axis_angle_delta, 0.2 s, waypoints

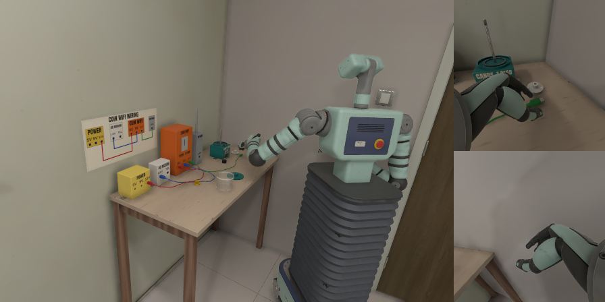R 362 -61 141, 56 66 -50, 77 -64 0, 17, tips 13 19 104, 13 60 105, 5 37 63. L 591 361 60, 57 -42 -71, -59 -81 0, 17, tips 12 -19 105, 13 -60 105, 5 -36 62. Base. Camera -1026 854 641, 92 -21 -33, -20 -98 7

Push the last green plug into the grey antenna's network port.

right position: 0.0 0.1 0.0; rotation: -0.31 0.63 -0.71 0.3; gripper: 1.6; thumb: 0.0 0.0 0.0; index: 0.0 0.0 0.0; middle: 0.0 0.0 0.0
left position: 1.6 1.1 -1.6; gripper: 1.7; thumb: 0.0 0.0 -0.1; index: -0.1 0.0 0.0; middle: 0.0 0.0 0.0
base: 0.0 0.0 0.0
